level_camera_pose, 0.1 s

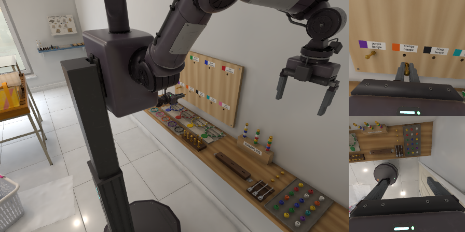R 354 271 517, 0 100 0, 57 0 -82, 110. L 45 628 1345, 83 5 56, 56 0 -83, 11. Base. Camera 793, -1 51 86, 100 2 0
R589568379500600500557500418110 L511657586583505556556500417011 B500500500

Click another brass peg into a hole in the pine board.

L513656590583501556556500417000
